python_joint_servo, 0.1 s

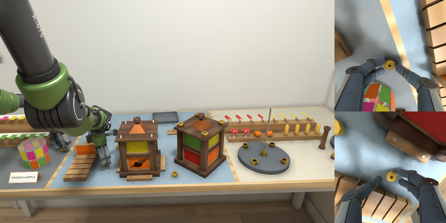R joints -43 12 54 30 -37 130, 402 117 26, -1 -5 -100, -29 -96 6, 35, tips 0 -26 145, 12 26 147, -12 25 146. L joints 38 -4 73 33 -88 59, 347 364 26, -2 6 -100, 23 -97 -6, 22, tips 0 20 144, 12 -20 146, -12 -19 147. Torso joints 843. Base. Camera -35 -636 624, 69 59 -42, 64 -77 -4
right.servo_j([-0.748, 0.212, 0.942, 0.528, -0.647, 2.263])
right.gripper.move(0.035)
right.move_thumb(0.000, -0.026, 0.145)
right.move_index(0.012, 0.026, 0.147)
right.move_middle(-0.012, 0.025, 0.146)
left.servo_j([0.664, -0.065, 1.281, 0.570, -1.529, 1.024])
left.gripper.move(0.022)
left.move_thumb(0.000, 0.020, 0.144)
left.move_index(0.012, -0.020, 0.146)
left.move_middle(-0.012, -0.019, 0.147)
torso.move(0.843)
base.move(0.000, 0.000, 0.000)

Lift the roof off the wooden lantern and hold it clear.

right.servo_j([-0.739, 0.133, 1.210, 0.435, -0.819, 2.385])
right.gripper.move(0.047)
right.move_thumb(0.000, -0.033, 0.145)
right.move_index(0.012, 0.032, 0.147)
right.move_middle(-0.012, 0.031, 0.146)
left.servo_j([0.664, -0.121, 1.501, 0.572, -1.670, 1.110])
left.gripper.move(0.026)
left.move_thumb(0.000, 0.022, 0.145)
left.move_index(0.012, -0.021, 0.146)
left.move_middle(-0.012, -0.021, 0.147)
